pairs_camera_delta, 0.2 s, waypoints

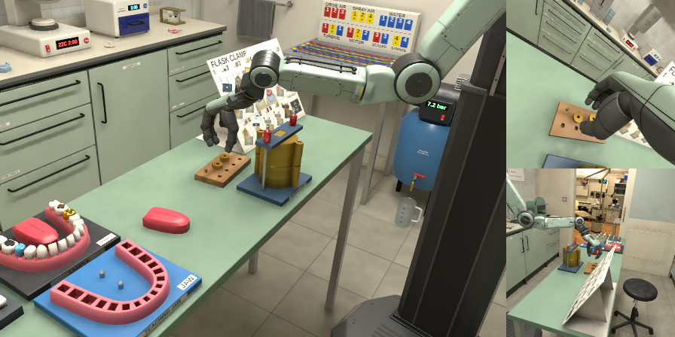R -88 -69 1239, -5 88 48, -74 -36 57, 39, tips 20 27 149, 31 85 150, 8 85 150, -13 48 79. Base. Camera 1489, 6 -88 -48

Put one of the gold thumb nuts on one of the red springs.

position x=-8 y=+24 z=+19 rotation rx=+0.0 ry=+0.3 rz=+0.5 thumb thumb_x=+0 thumb_y=+0 thumb_z=+0 index index_x=+0 index_y=-1 index_z=+0 middle middle_x=+0 middle_y=-1 middle_z=+0 ring ring_x=+0 ring_y=+1 ring_z=-1 | base forward=+0 left=+0 turn_left=+0.0
